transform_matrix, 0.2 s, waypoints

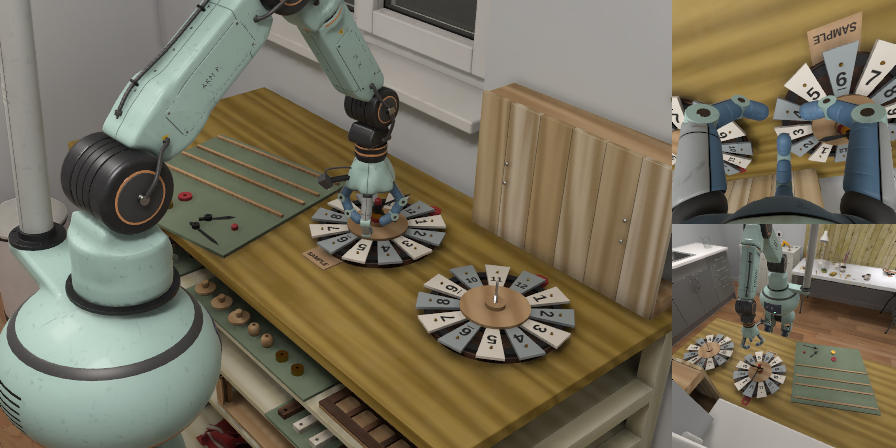R 500 55 101, 0 -1 -100, 73 68 -1, 39, tips 0 -27 133, 24 13 133, -24 14 133. Base. Camera -432 -1060 974, 52 68 -51, 79 -61 0
matrix: -0.682 0.731 -0.004 0.500 0.731 0.682 -0.014 0.055 -0.008 -0.012 -1.000 0.101; gripper: 0.039; thumb: 0.000 -0.027 0.133; index: 0.024 0.013 0.133; middle: -0.024 0.014 0.133
base: 0.000 0.000 0.000

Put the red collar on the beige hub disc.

matrix: -0.682 0.731 -0.006 0.484 0.731 0.682 -0.009 0.106 -0.003 -0.010 -1.000 0.096; index: 0.024 0.013 0.132
